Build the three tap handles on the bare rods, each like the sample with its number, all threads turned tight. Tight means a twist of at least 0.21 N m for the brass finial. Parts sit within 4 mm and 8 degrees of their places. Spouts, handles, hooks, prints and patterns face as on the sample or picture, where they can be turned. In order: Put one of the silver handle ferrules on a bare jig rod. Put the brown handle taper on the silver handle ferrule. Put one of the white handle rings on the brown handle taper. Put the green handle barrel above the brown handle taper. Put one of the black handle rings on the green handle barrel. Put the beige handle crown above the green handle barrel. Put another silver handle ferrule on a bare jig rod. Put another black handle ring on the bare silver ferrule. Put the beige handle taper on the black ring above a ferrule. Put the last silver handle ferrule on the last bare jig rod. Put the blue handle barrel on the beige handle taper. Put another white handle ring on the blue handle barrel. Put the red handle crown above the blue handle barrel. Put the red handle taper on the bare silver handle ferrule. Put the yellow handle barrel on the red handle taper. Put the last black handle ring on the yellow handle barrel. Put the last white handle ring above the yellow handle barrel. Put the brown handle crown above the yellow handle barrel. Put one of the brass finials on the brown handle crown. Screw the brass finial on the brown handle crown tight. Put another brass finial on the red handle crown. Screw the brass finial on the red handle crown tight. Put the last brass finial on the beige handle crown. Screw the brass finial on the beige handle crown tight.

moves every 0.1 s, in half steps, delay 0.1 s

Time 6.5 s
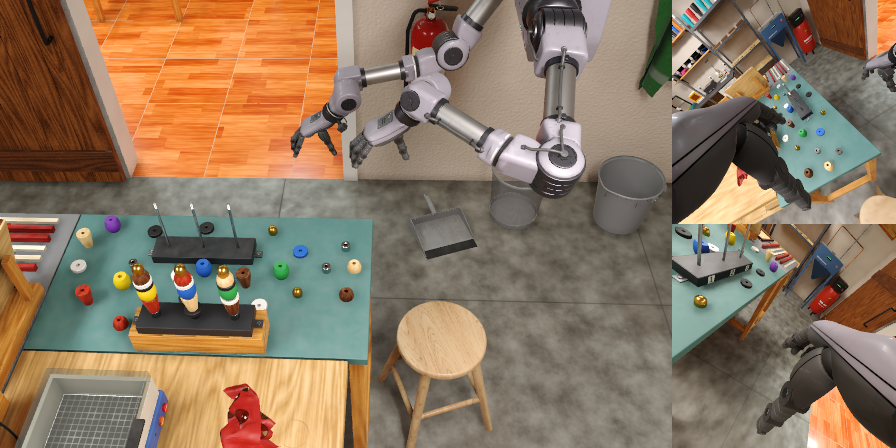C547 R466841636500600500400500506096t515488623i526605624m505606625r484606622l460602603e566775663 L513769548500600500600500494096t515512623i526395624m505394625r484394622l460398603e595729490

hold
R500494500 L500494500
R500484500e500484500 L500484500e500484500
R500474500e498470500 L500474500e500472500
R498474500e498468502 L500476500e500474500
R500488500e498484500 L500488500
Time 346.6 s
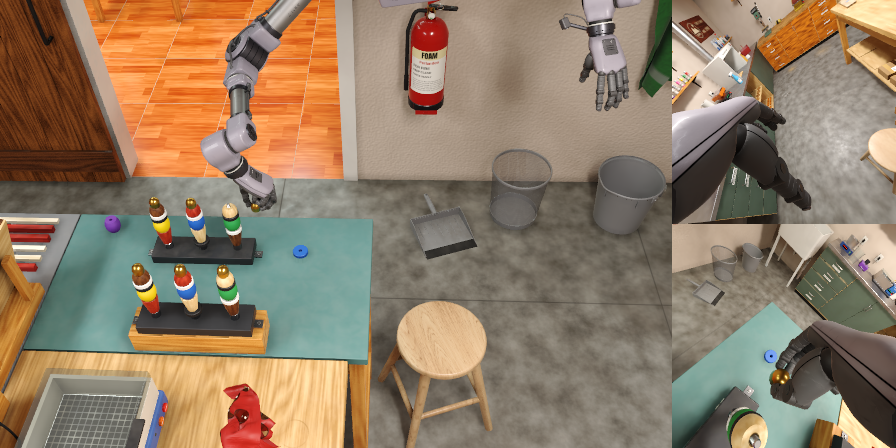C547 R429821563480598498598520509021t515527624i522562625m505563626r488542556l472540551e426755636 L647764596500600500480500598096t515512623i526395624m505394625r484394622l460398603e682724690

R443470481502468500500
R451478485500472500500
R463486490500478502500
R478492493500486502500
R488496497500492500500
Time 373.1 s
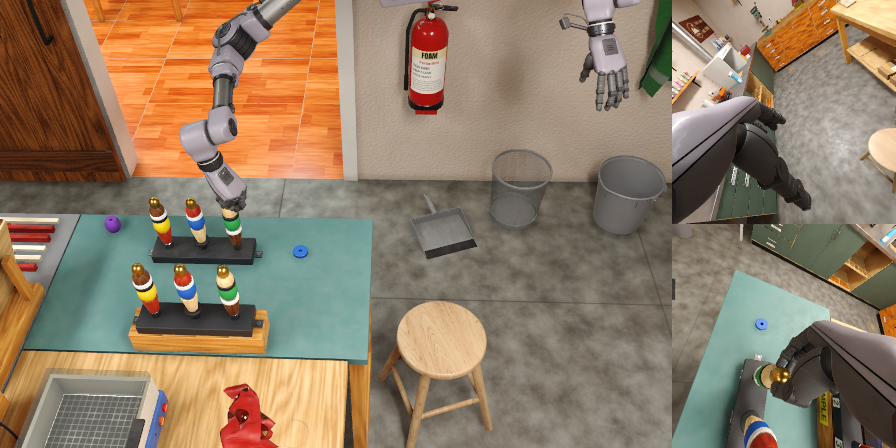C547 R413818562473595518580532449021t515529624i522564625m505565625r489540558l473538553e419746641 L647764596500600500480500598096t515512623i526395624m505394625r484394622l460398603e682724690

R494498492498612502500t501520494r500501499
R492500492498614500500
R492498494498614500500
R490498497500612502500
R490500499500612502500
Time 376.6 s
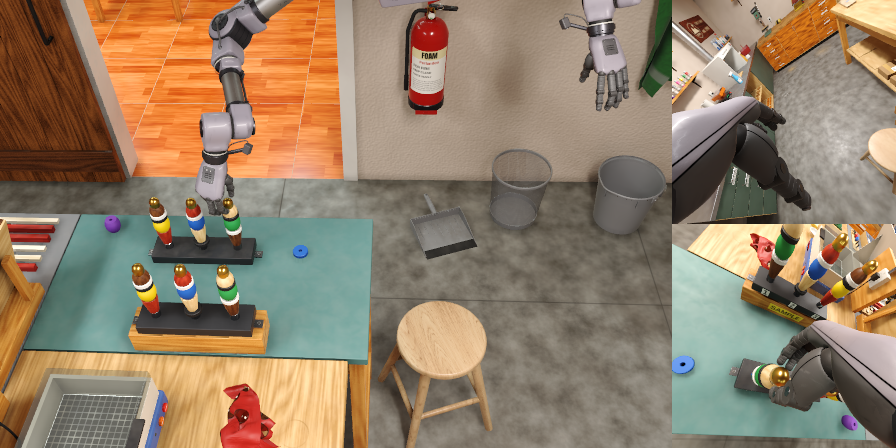C547 R412818561508595531475532409033t515522624i523570626m505571626r489540565l473538558e416744649 L647764596500600500480500598096t515512623i526395624m505394625r484394622l460398603e682724690

R506500502500392500500r500500501l500500501
R504498504500392500500
R504500504500392498500
R502500506500390498500
R504500506500390500500
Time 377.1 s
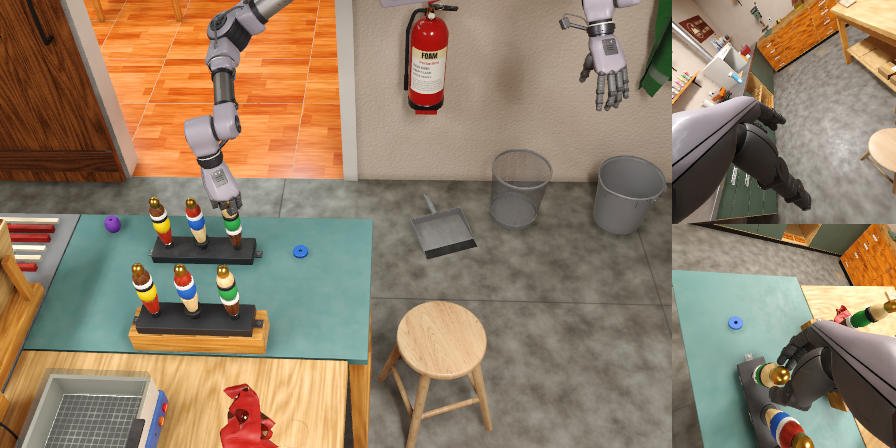C547 R412818562478595524563532429033t515523624i523570626m505571626r489540566l473538560e416744643 L647764596500600500480500598096t515512623i526395624m505394625r484394622l460398603e682724690

R500500506500390500500
R500500506502392500500
R498500506502392500500
R496500506502392502500
R494500506502394502500
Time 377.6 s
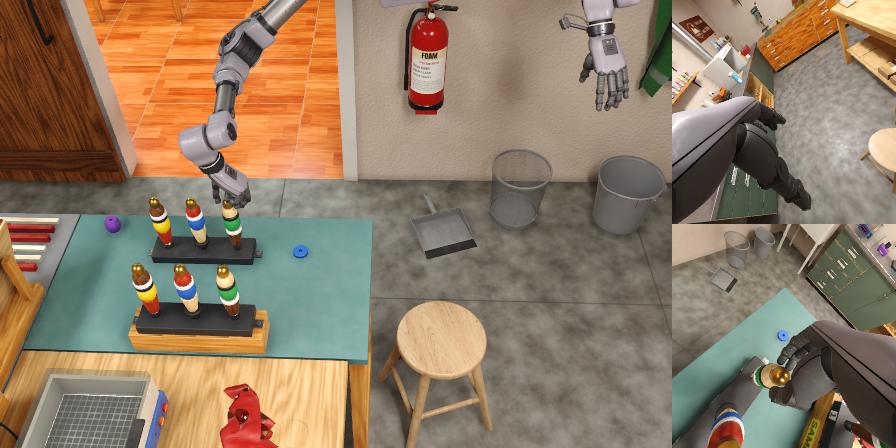C547 R412818562469595494593531517033t515523624i523570626m505571626r489540566l473538560e424751634 L647764596500600500480500598096t515512623i526395624m505394625r484394622l460398603e682724690

R494500504502398502500
R494500502500416502500
R496500502500440502500
R496500502502466502500
hold
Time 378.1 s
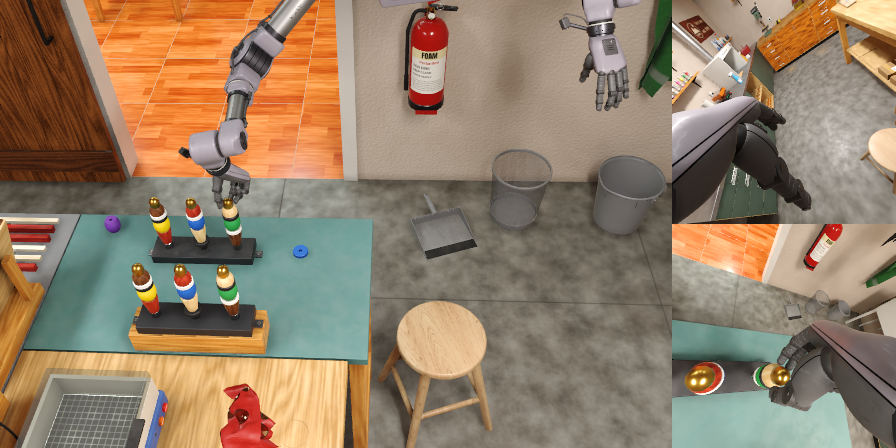C547 R412817562483595473550532581033t515523624i523570626m505571626r489540566l473538560e430756630 L647764596500600500480500598096t515512623i526395624m505394625r484394622l460398603e682724690

hold
hold
R500502500500498500500t500504500i500496500m500496500
R500500500500496500500t500505500i499494500m500494500
R500500500t500505500
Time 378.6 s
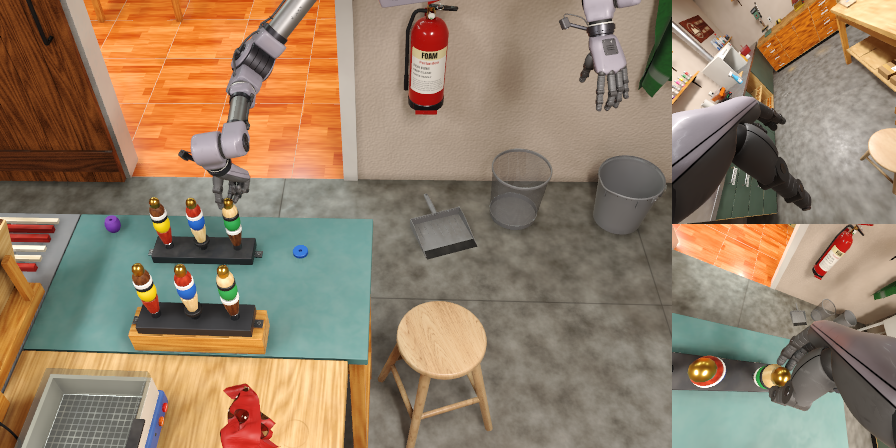C547 R412818562485595473545531584030t515524624i522569626m505569626r489540566l473538560e431757629 L647764596500600500480500598096t515512623i526395624m505394625r484394622l460398603e682724690

Rt500504500i499494500m500494500
Rt500499500i500498500m500498499
Rt501508498i500495499m500495498r500500499l500500499
R498500498498504500500t502516495i499492497m500492496r500500497l500500497
R500500498498514500500t502522493i499489496m500489495
R502500498500532500500r500500497
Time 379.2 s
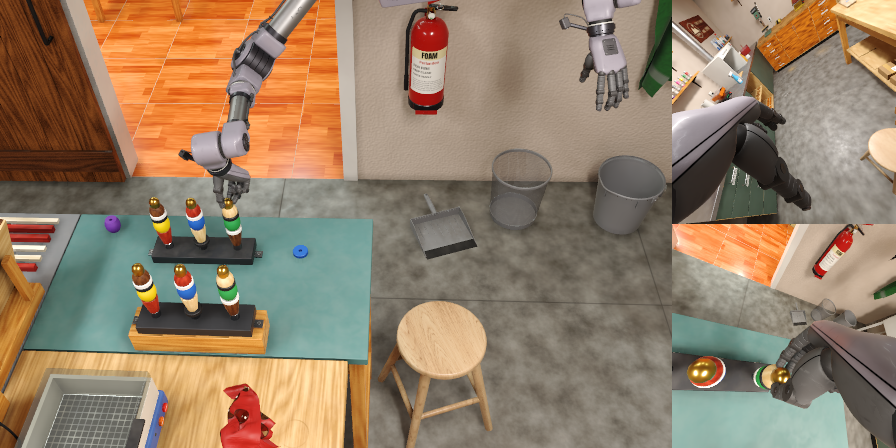C547 R412818563484595473546532583022t515528624i522564626m505566625r489540564l473538558e431757630 L647764596500600500480500598096t515512623i526395624m505394625r484394622l460398603e682724690

R502500498500552500500t502517495i499490497m500490496r500500497l500500498
R504498496498580500500t502514496i499492498m500492497l500500498
R506500494498600500500t502516496m500490497r500500497l500500498
R504500492500610500500t502518494i499490497r500501497l500500498
R504500492500612500500t502520494i499489497m500489496l500501498
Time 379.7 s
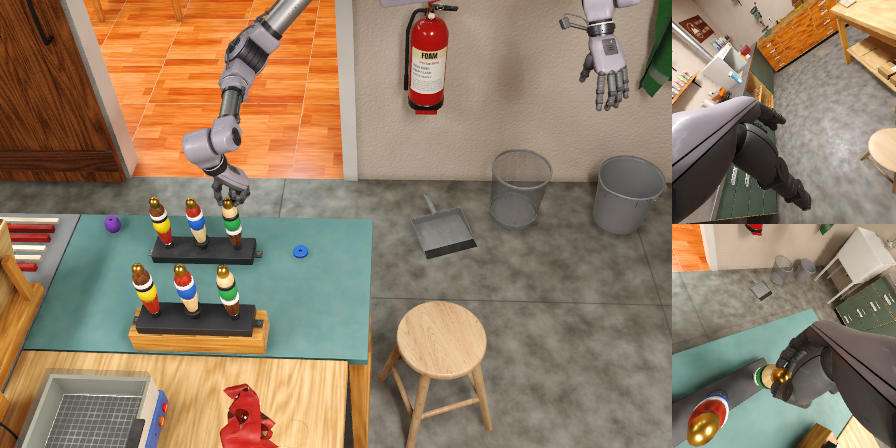C547 R412818563470595489588532535021t515529624i522564625m505566625r489540560l473538555e427753632 L647764596500600500480500598096t515512623i526395624m505394625r484394622l460398603e682724690

R502500492498612500500r500501497l500501498
R499500490498614500500r500501498l500501498
R497500490498612502500r500501498l500501498
R495500490498614502500
R494500492498612502500
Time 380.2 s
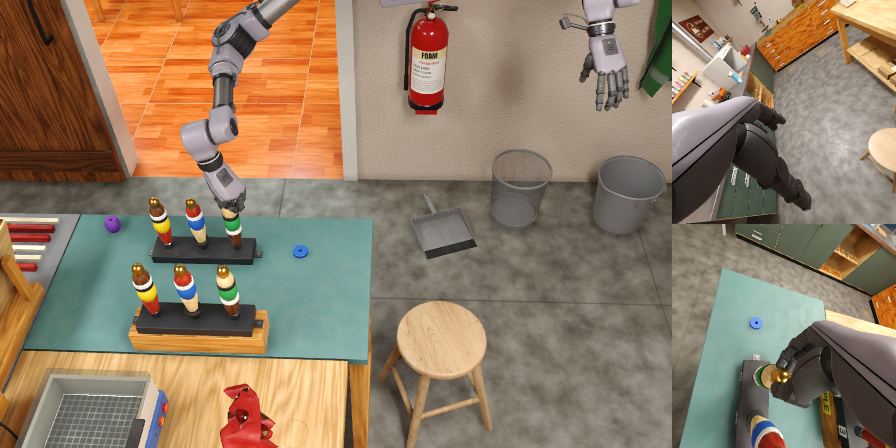C547 R413818562475594521573533440021t515528624i522564626m505565625r488542556l472539552e419746640 L647764596500600500480500598096t515512623i526395624m505394625r484394622l460398603e682724690

R492500494498610502500
R492500494498610502500
R490500497498614502500
R490500499498614502500
R490500501498612502500
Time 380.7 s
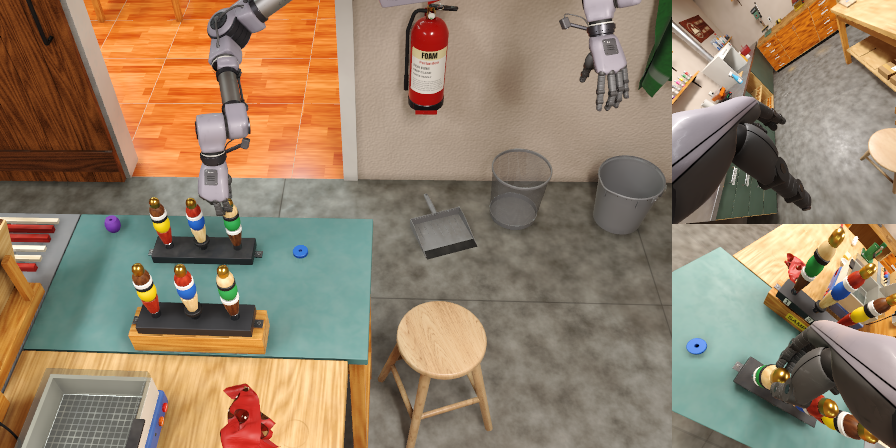C547 R413818561505595532484532407021t515528624i522563625m505565625r488542556l472539551e415743648 L647764596500600500480500598096t515512623i526395624m505394625r484394622l460398603e682724690

R490500501500612500500
R490500503500614500500
R490500505500614502500
R492500506500614502500
R494500508502612500500
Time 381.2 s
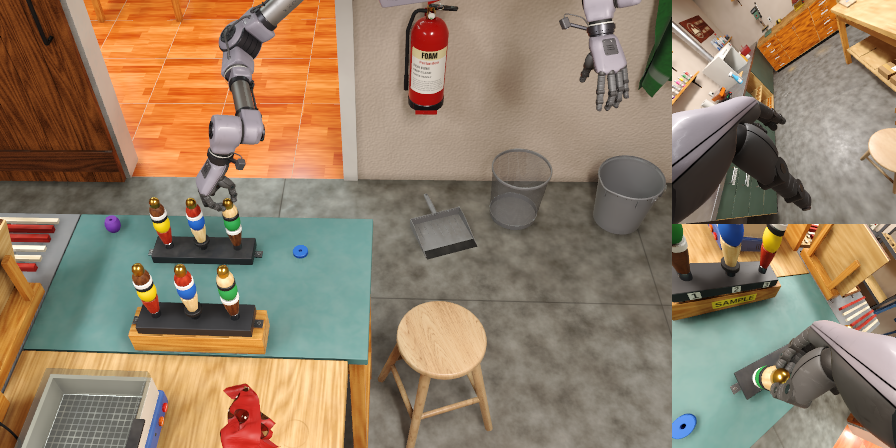C547 R412818561529595510411531468021t515527624i522563625m505564625r488542556l472539551e421753648 L647764596500600500480500598096t515512623i526395624m505394625r484394622l460398603e682724690

R496500508502612500500
R498500508502614500500
R500500508502610500500t503522493r500501500l500501499
R500500508502590500500
R502500506502562500500
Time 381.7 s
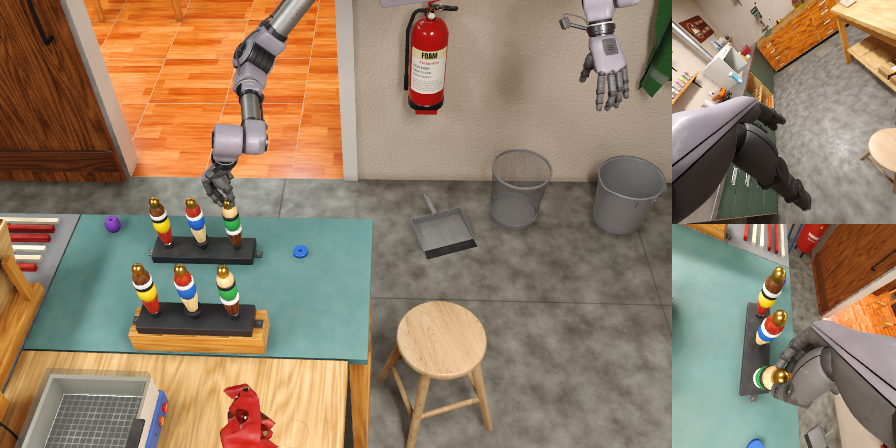C547 R411818562524595480426531559021t513528624i522562625m505565625r488542556l472540551e430760639 L647764596500600500480500598096t515512623i526395624m505394625r484394622l460398603e682724690

R500500504502536500500
R500500502
hold
hold
R500500500500496500500t502511497i500496498m500495498
R500500500500492500500t500499500i500499500m500499500
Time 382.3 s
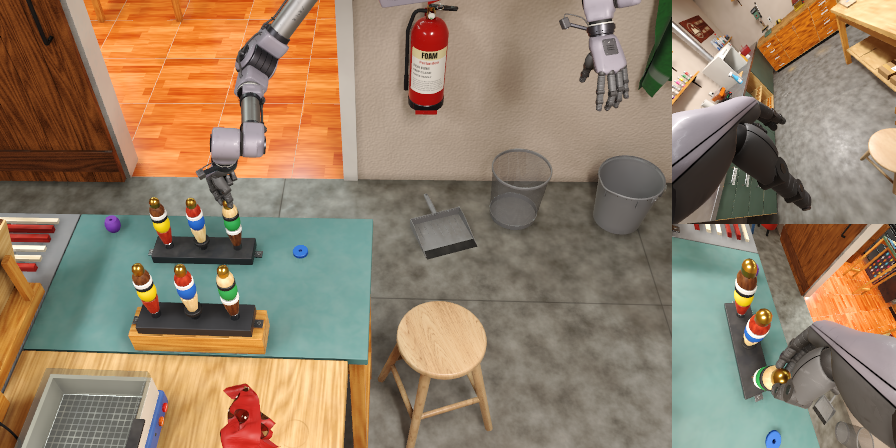C547 R411818562519595476441531574021t513528624i522562625m505565625r488543556l472540550e432761636 L647764596500600500480500598096t515512623i526395624m505394625r484394622l460398603e682724690

R500500500500482498500i500501500m500501500
R500500500502468500500
R500500498502448502500t500500499i500501500m500501500
R500502496502428502500i500501500m500502500
R500500494502408504500t500496500i501505500m500505500
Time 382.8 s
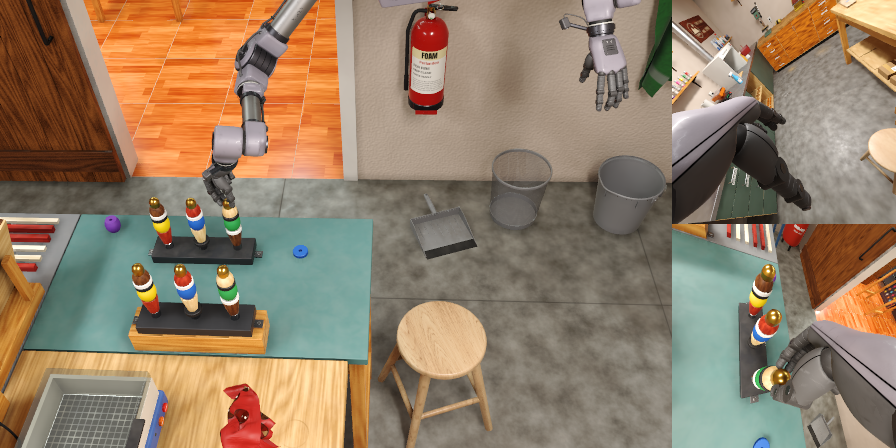C547 R411818562524595482424530558025t514525624i522564625m505566625r488543556l472540550e432761638 L647764596500600500480500598096t515512623i526395624m505394625r484394622l460398603e682724690

R502500494502394504500t500495500i501508500m500505500r500498504l500499504
R504500494500390504500t501496501i501506500r500497506l500499505
R504500494498388506500t501499500r500497507l500499505
R506500496496388504500t501501500r500499506l500499504
R508500498496388504500r500500504l500499504
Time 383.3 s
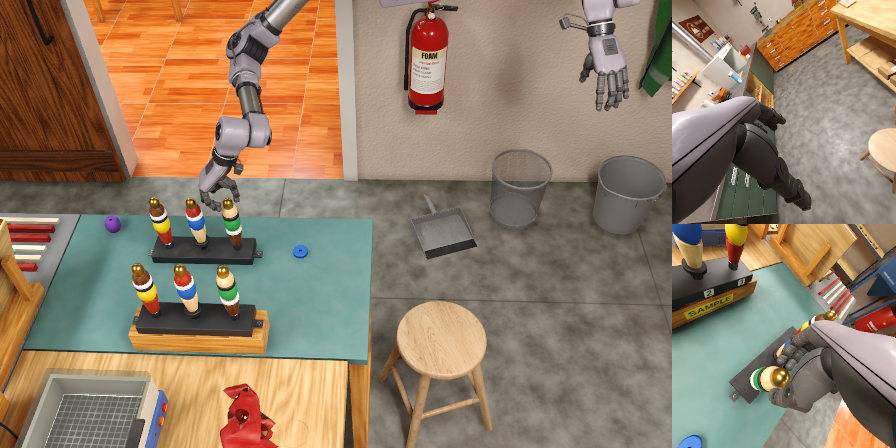C547 R411818561524597509408525471036t514520624i523571625m505571625r489540562l473539555e424757648 L647764596500600500480500598096t515512623i526395624m505394625r484394622l460398603e682724690

R506500498496386502500l500499503
R506500500496388500500r500500501l500499502
R506498500494394500500
R506500502494398498500
R504500502494406498500
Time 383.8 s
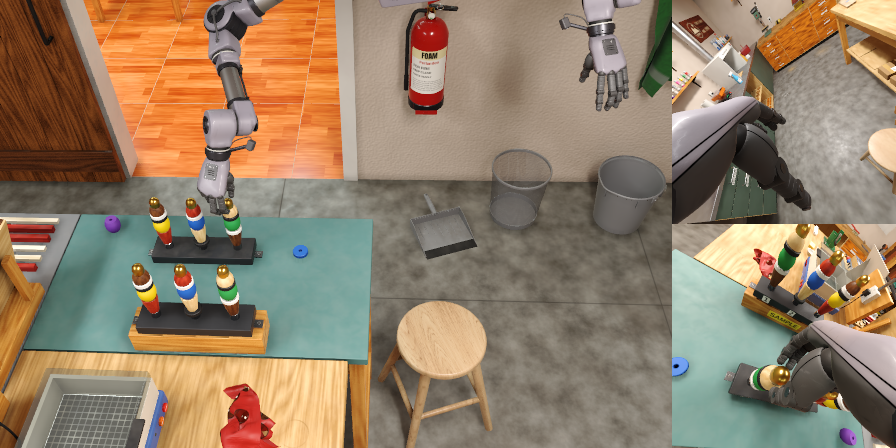C547 R412818562503598521479522405035t515522624i523571625m505571625r489540566l473538559e412739653 L647764596500600500480500598096t515512623i526395624m505394625r484394622l460398603e682724690

R500498500494412498500
R500498502496414496500
R502498502498412496500
R502500502498410496500
R500500504498404496500
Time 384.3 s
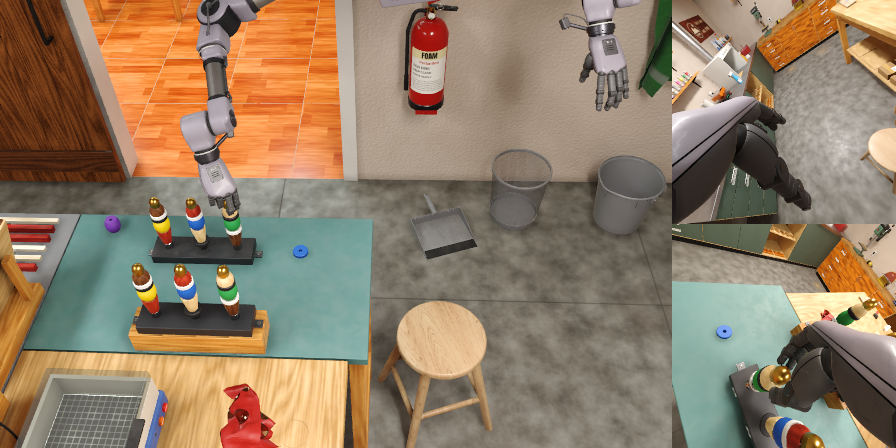C547 R412818562489598514558518421035t515522624i523571625m505571625r489540566l473538559e411734647 L647764596500600500480500598096t515512623i526395624m505394625r484394622l460398603e682724690

R500500504500394498500
R500500502502390500500
R500500504502388500500
R498500504502404500500
R498500502502426502500
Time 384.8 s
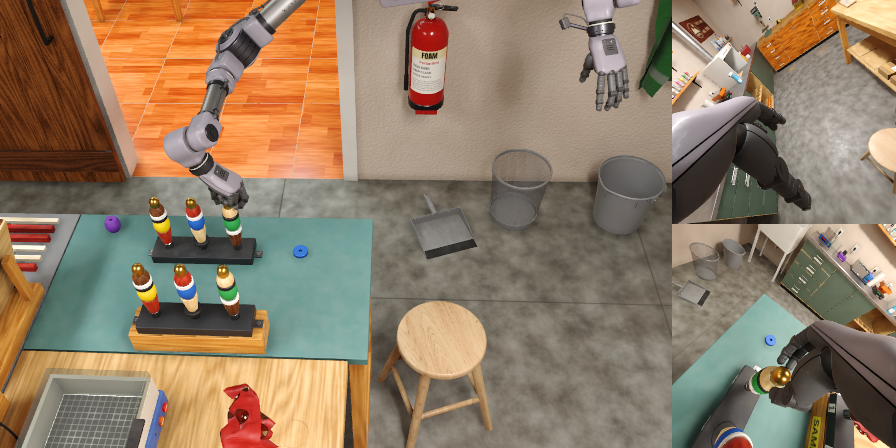C547 R412818562485599499599515503035t515522624i523571625m505571625r489540566l473538559e424749631 L647764596500600500480500598096t515512623i526395624m505394625r484394622l460398603e682724690

R498500502502458502500
R498500502502484502500
R498500500502496502500
R500500500
Ri500499500m500499500
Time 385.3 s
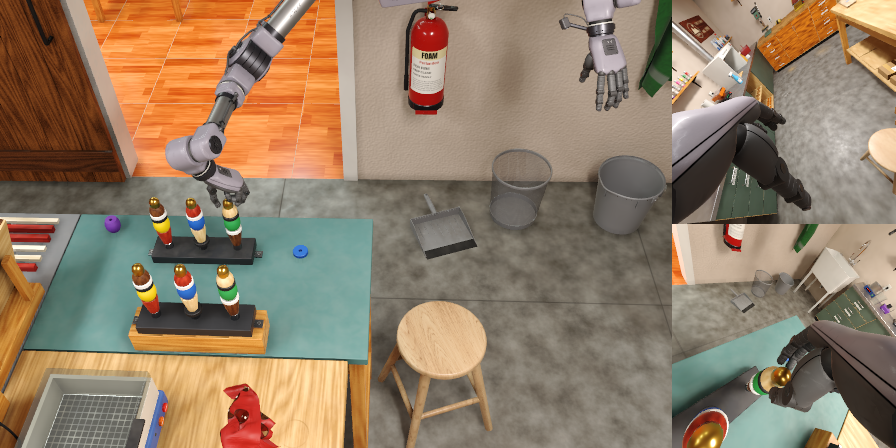C547 R412818562486599494591515539035t515522624i523571625m505571625r489540566l473538559e430752623 L647764596500600500480500598096t515512623i526395624m505394625r484394622l460398603e682724690

Rt500504500i500495500m500495500
hold
Rt500504500i499495500m500495500
Rt500504500i499494500m500494500
Rt500504500m500499500
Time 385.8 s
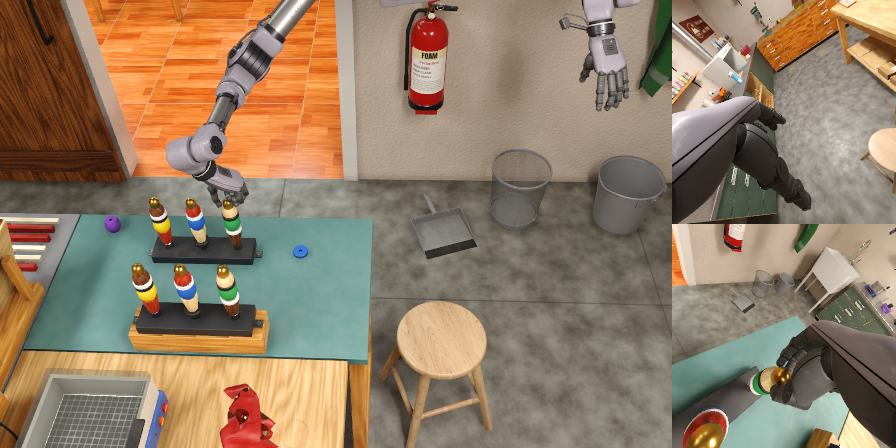C547 R412818562486599494591515539026t515525624i522567625m505567626r489540566l473538559e430752623 L647764596500600500480500598096t515512623i526395624m505394625r484394622l460398603e682724690

Ri500499499
Rt501511497i500494498m500493497
Rt503525491i499486495m500485494r500500497l500500498
Rt504530488i499482494m500482492
Rr500500497l500500497
R500500500500510500500t503529488m500482492r500500497
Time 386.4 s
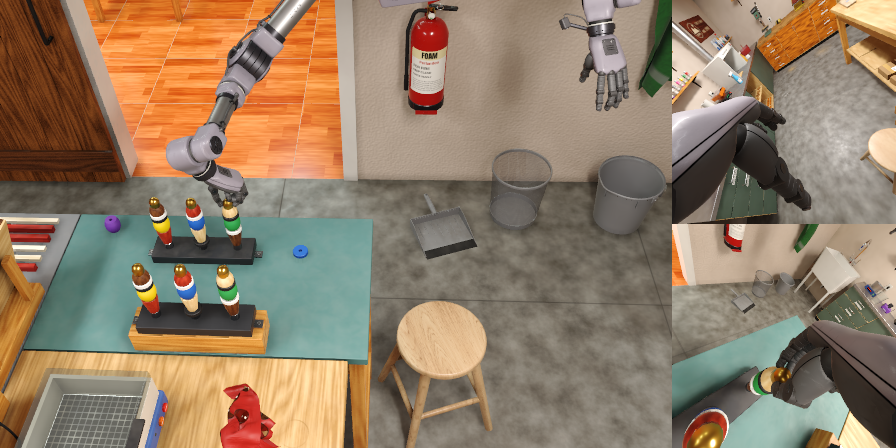C547 R412818563486599494591515538020t515529624i522563625m505565625r489540563l473538557e430752623 L647764596500600500480500598096t515512623i526395624m505394625r484394622l460398603e682724690

R500500498500524500500l500500498
R502500498500538500500r500500497l500500498
R502500498500554500500t505532486i499482493m500481491r500501497l500500498
R502500496498560500500t506537483i498480492m500479490l500501498
R502500496498562500500t508541479i498478491m500477488r500501498l500501498
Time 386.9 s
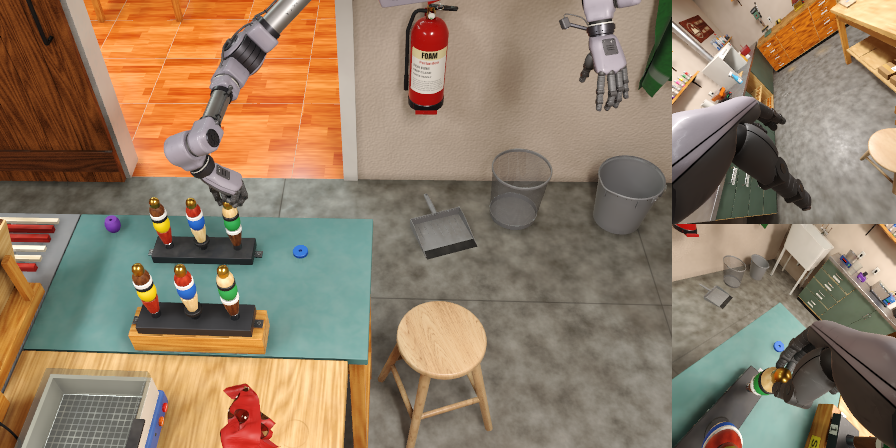C547 R412818563485599500599515506019t513529624i522563625m505565625r489540559l473538554e426750629 L647764596500600500480500598096t515512623i526395624m505394625r484394622l460398603e682724690

R502500496498562500500m500476488r500501498l500501498
R500500494498564500500l500501498
R500500494498564500500r500501499
R500500494498562500500
R500500494498552500500
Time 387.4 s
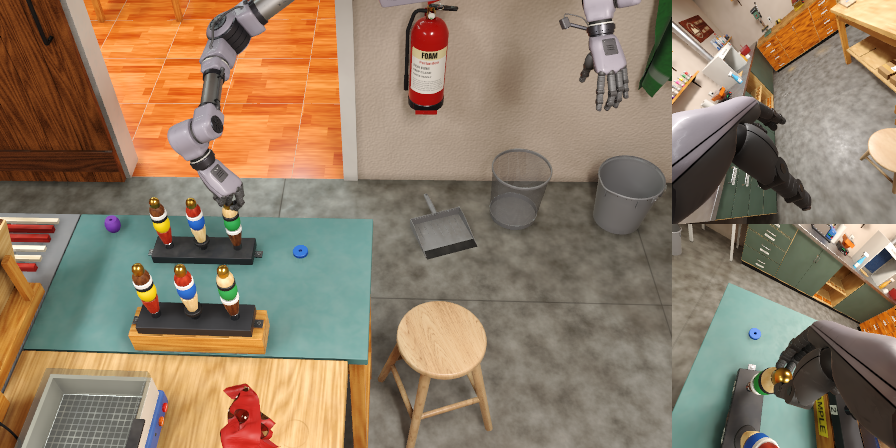C547 R413818563486599508586516451019t510529623i522561625m505565625r488542557l472539552e416742641 L647764596500600500480500598096t515512623i526395624m505394625r484394622l460398603e682724690

R498500494498540500500t512542478r500501499l500501499
R498500492498526500500
hold
Rt515543478i498482492
hold
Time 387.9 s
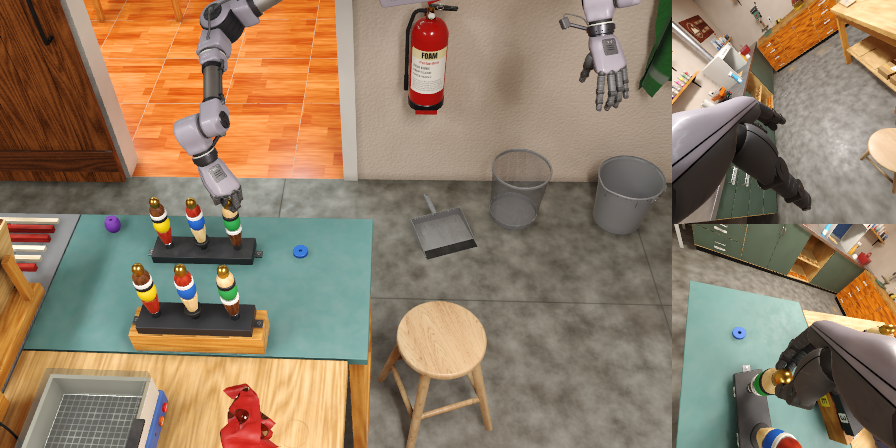C547 R413819563489599511571515431018t509529623i522560624m505565625r488543556l472540551e412736646 L647764596500600500480500598096t515512623i526395624m505394625r484394622l460398603e682724690

Rt515540481i499484493m500479490
Rt506519494i499492497m500490496
Rt499500500i500499500m500500501
Rt499500500i500501500m500501500
Rt499500500
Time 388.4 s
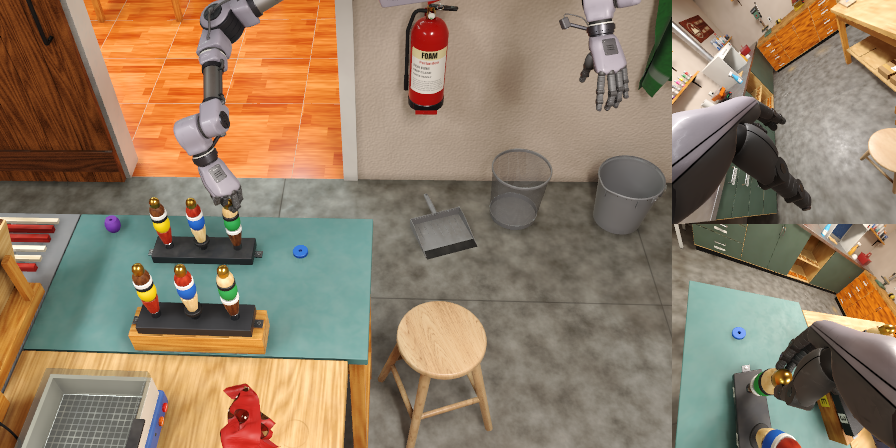C547 R413818562489599511571515431022t509526624i522561625m505565626r488543556l472540551e412736645 L647764596500600500480500598096t515512623i526395624m505394625r484394622l460398603e682724690

R496500498t500501499m500502499
Rt500500499i500501500m500503500
Rt501496499i500505500m500506500r500499502l500499501
Rt504493500i501511500m500508500r500499505l500499504
Rt505494501i501512500r500497507l501497505
Rt504497501i501507500m500503500r500498507l501498506
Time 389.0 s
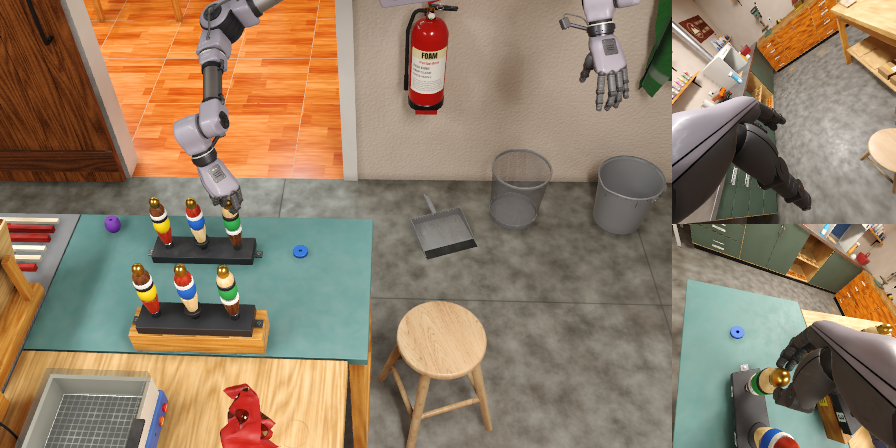C547 R413818562489599510571515431032t510522623i522567625m505571625r488542557l472539552e412736645 L647764596500600500480500598096t515512623i526395624m505394625r484394622l460398603e682724690

Rt502500501i500501500r500499505l500499505
Rt501501500m500499500r500500503
Rr500500502l500500502
Rt501501500l500500501
hold
hold
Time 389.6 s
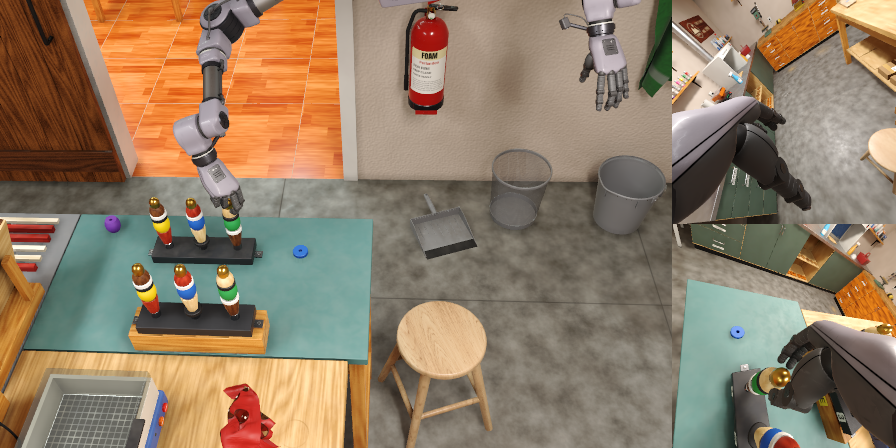C547 R413818562489599510571515431038t515520624i523573625m505573625r489540566l473537559e412736645 L647764596500600500480500598096t515512623i526395624m505394625r484394622l460398603e682724690

R500500500500496500500
R500500500500492500500
R500500500500482500500
R498500502500470500500
R496500502500450500500
R496500502502430500500
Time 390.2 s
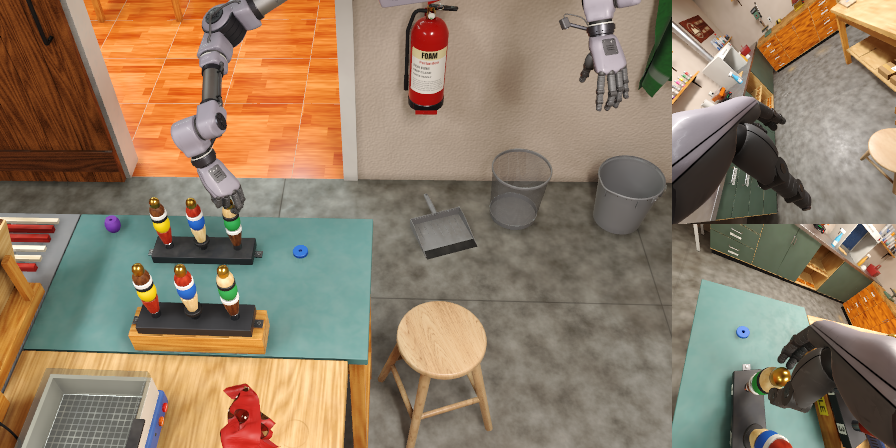C547 R413818562488599509579515441038t515520624i523573625m505573625r489540566l473538559e414739644 L647764596500600500480500598096t515512623i526395624m505394625r484394622l460398603e682724690

R500500500502420500500
R500500500502424500500
R498500502502438500500
R498500502500456500500
R498500502500476502500
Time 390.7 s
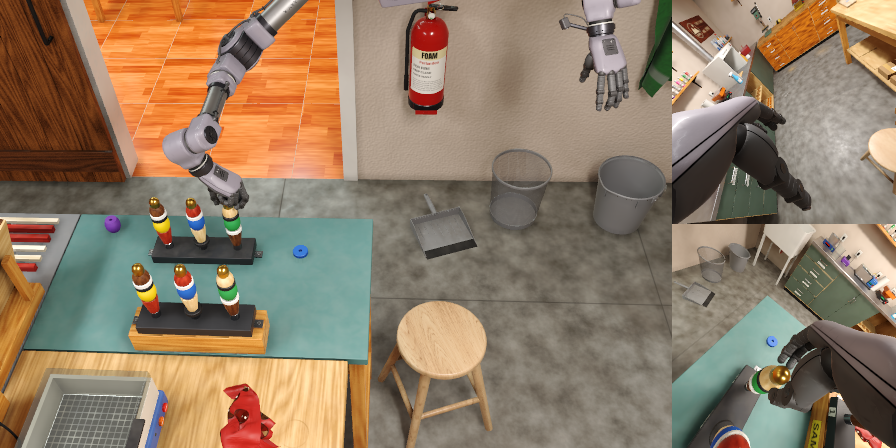C547 R412818562485599500599515501038t515520624i523573625m505573625r489540566l473538559e424749630 L647764596500600500480500598096t515512623i526395624m505394625r484394622l460398603e682724690

R500500500502492502500
hold
R500500500
Rt500501500i500499500m500499500
Rt500504500i500496500m500495500
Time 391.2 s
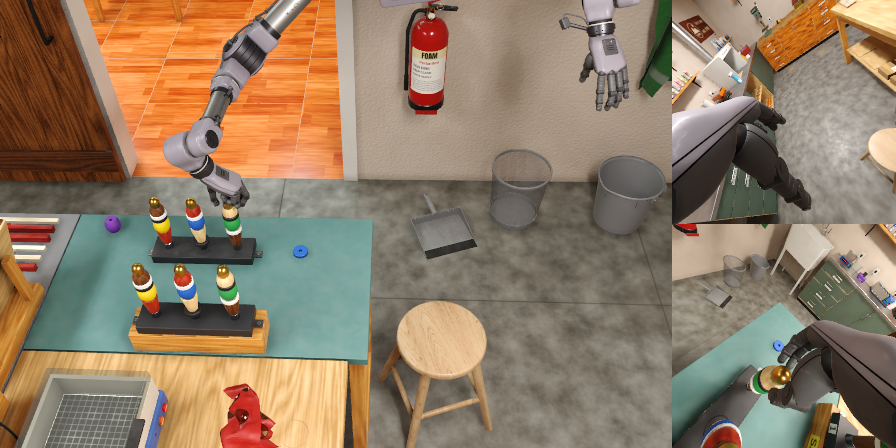C547 R412818562485599499598515513038t515520624i523573625m505573625r489540566l473538559e426750628 L647764596500600500480500598096t515512623i526395624m505394625r484394622l460398603e682724690

hold
Rt500504500i500496500m500495500
Rt500504500i500496500m500495500
Rt500504500i500496500m500495500
Rt500504500i500496500m500500499
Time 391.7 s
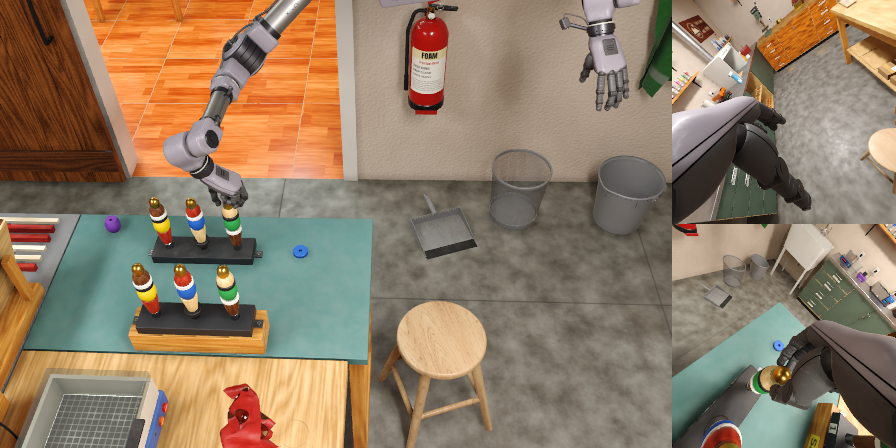C547 R412818562485599499598515513027t515526624i522568625m505567625r489540566l473538559e426750628 L647764596500600500480500598096t515512623i526395624m505394625r484394622l460398603e682724690

Rt500504500i500501500m500501500
Rt500504500
Rt501515496i499492498m500491497r500500499l500500499
Rt503529488i499482495m500482493r500500497l500500498
Rt505540479i498475491m500476489l500500497
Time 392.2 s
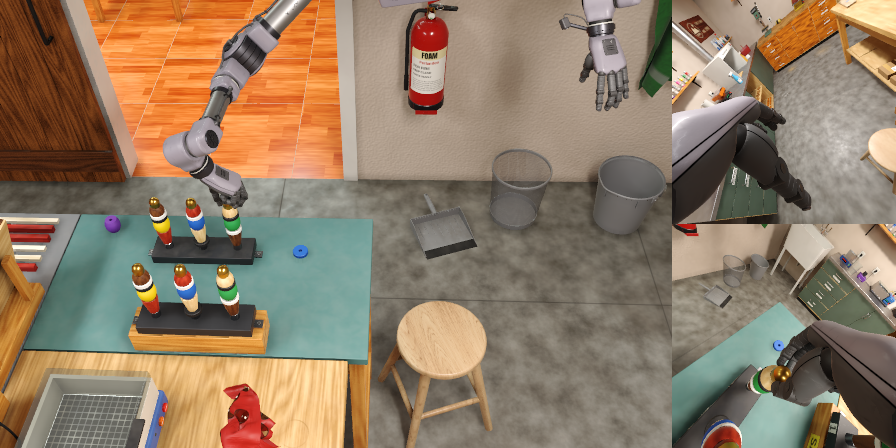C547 R412818562485599499598515513021t515530624i522567625m505567625r489540565l473538559e426750628 L647764596500600500480500598096t515512623i526395624m505394625r484394622l460398603e682724690

R500500500500502500500r500500497
R500500500500514500500t506540479m500477489r500500497l500500498
R502500498500526500500i498477491m500476489l500500498
R502500498498540500500r500500497l500500498
R502500496498550500500
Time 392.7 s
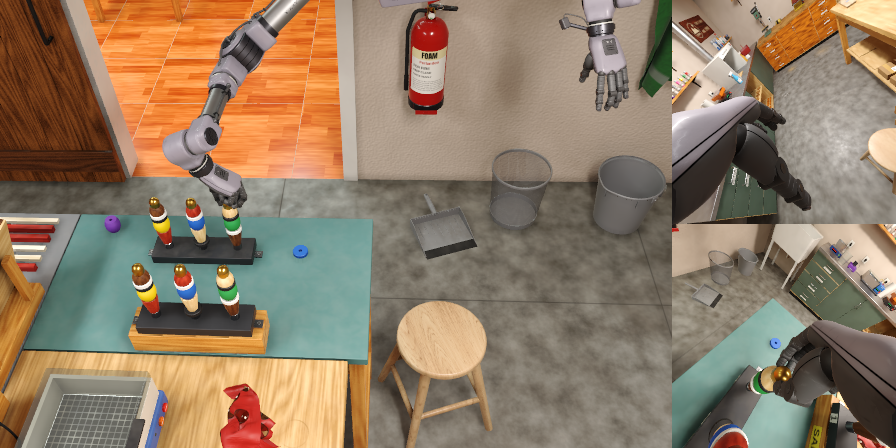C547 R412818562485599501599515499019t512531624i522565625m505566625r489540561l473538555e425749630 L647764596500600500480500598096t515512623i526395624m505394625r484394622l460398603e682724690

R502500494498554500500t510541478m500476488r500501497l500501498
R502500494498552500500
R500498492498542500500t515541478i498480492r500501498l500501498
R500498492498534500500
R500498492498520502500t517542478r500501499l500501498
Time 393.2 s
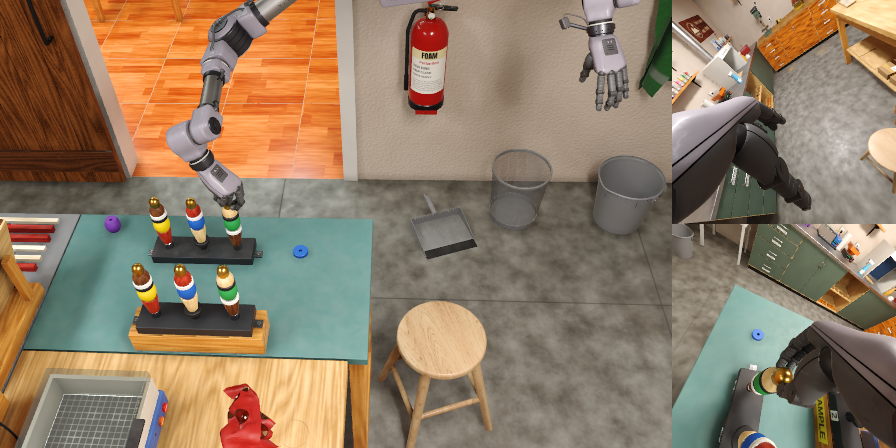C547 R413819563487599507590515458018t507530623i522562624m505566625r488541557l473539553e417743640 L647764596500600500480500598096t515512623i526395624m505394625r484394622l460398603e682724690

hold
Rt518542477r500501499l500501499
hold
R498496492t515533486i499486495m500482492
R497476490t505512497i500495499m500494498
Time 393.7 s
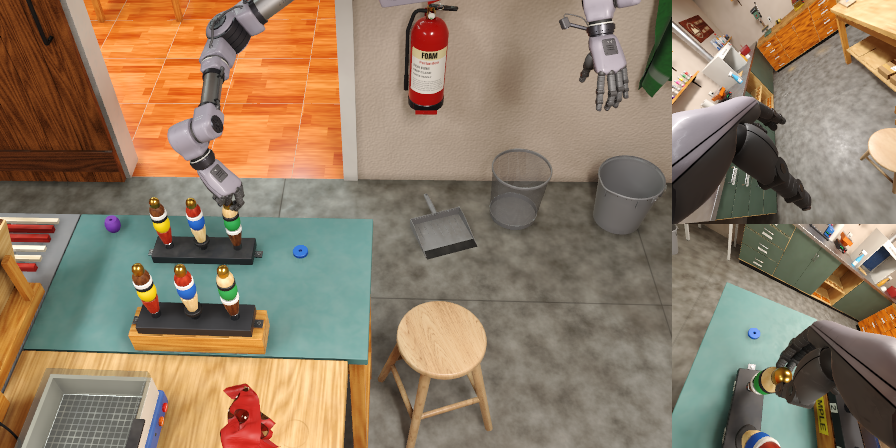C547 R413818563486599508588516454019t509530623i522562624m505566625r488542556l472540551e416742641 L647764596500600500480500598096t515512623i526395624m505394625r484394622l460398603e682724690

R497452486t499500500i500500499m500501500r500500501
R496432474t496499500i500500499
R496430466t496494501i500503500m500505501r500499501l500499501
R500440464t502491501i501508502m500506501r500498505l500499504
R498444464t505491500i501510501m500508500r500498506l501498505
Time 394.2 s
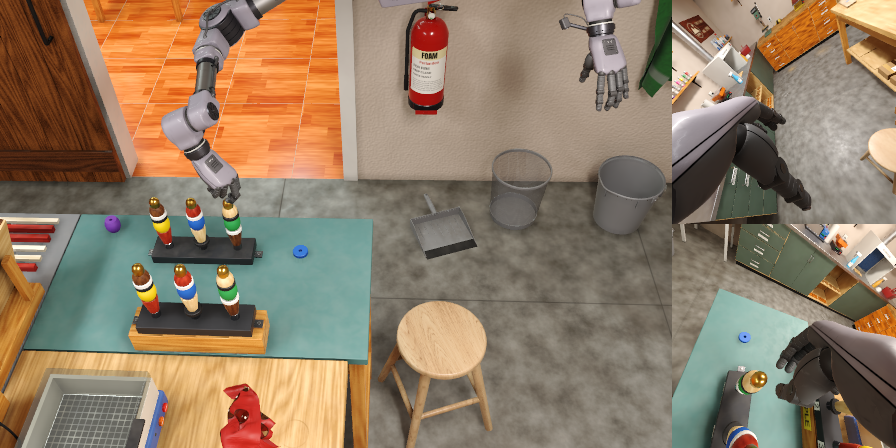C547 R412805557486599507587516453021t508529624i522563624m505567625r488542557l472539551e413735639 L647764596500600500480500598096t515512623i526395624m505394625r484394622l460398603e682724690

R498458474t505491501i501511501m500509500r500498506l500499506
R499476484t504494500i501507500m500506500r500500505l500499505
R500490494i500503500m500502500
Rm500499500
R500500500r500500501
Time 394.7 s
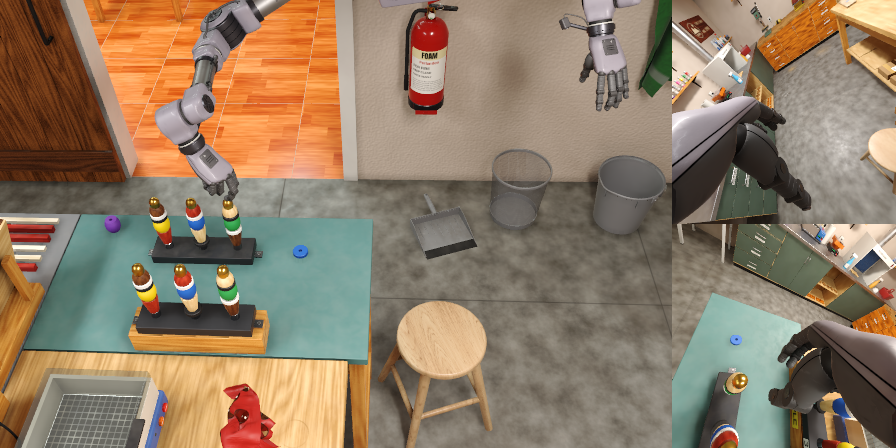C547 R412797552486599507587516453041t514519624i523575625m505576625r489540565l473537559e414735635 L647764596500600500480500598096t515512623i526395624m505394625r484394622l460398603e682724690

hold
hold
hold
hold
hold
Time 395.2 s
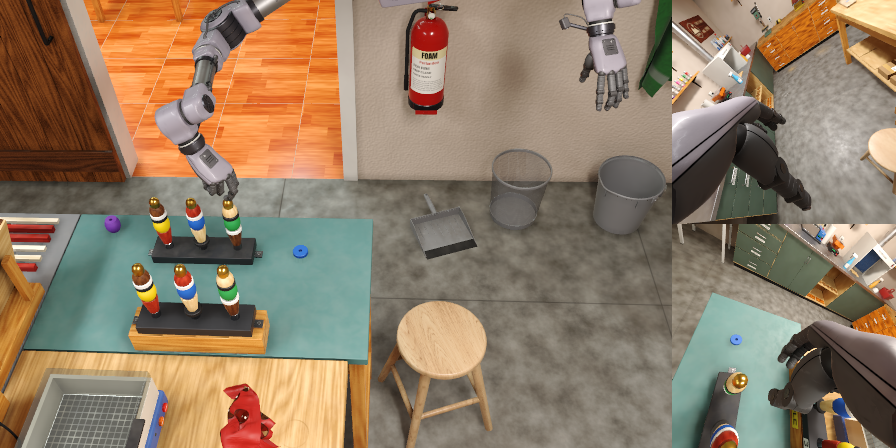C547 R412797552486599507587516453040t515519624i523575625m505575625r489540566l473537559e414735635 L647764596500600500480500598096t515512623i526395624m505394625r484394622l460398603e682724690

hold
hold
hold
hold
hold
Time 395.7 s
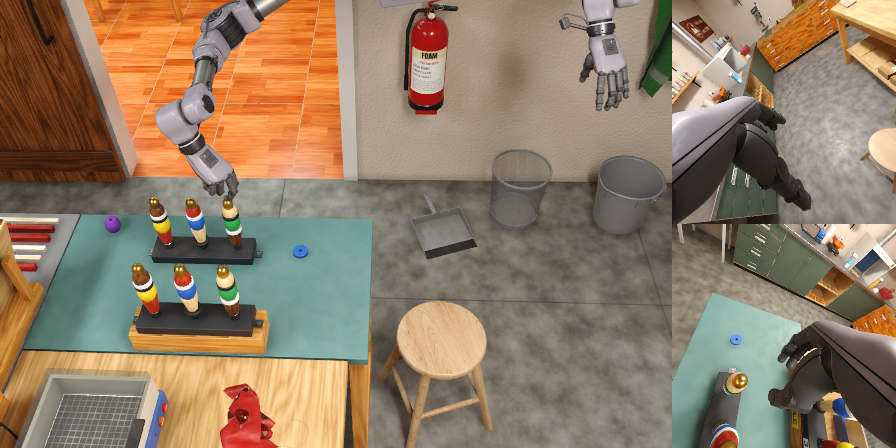C547 R412797552486599507587516453040t515519624i523575625m505575625r489540566l473537559e414735635 L647764596500600500480500598096t515512623i526395624m505394625r484394622l460398603e682724690

done
